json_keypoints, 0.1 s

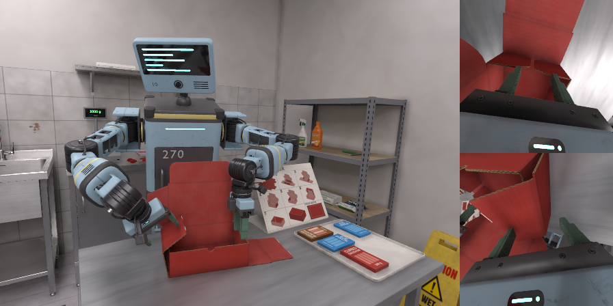R 501 -119 105, -50 47 -73, 1 -84 -54, 90. L 512 134 87, 2 -1 -100, 100 0 2, 59. Base. Camera 1286 -147 480, -94 29 -16, 29 96 3
{"right": {"points": [561.0, -175.2, 192.7, 500.1, -73.2, 135.2, 501.2, -165.4, 75.4]}, "left": {"points": [509.4, 134.3, 206.9, 551.4, 133.7, 87.7, 472.2, 133.6, 86.2]}, "base": [0.0, 0.0, 0.000]}

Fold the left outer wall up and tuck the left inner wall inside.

{"right": {"points": [561.1, -153.4, 179.5, 500.8, -57.1, 116.4, 500.9, -142.4, 64.8]}, "left": {"points": [510.5, 135.4, 197.8, 552.2, 134.6, 78.3, 471.4, 134.5, 77.4]}}
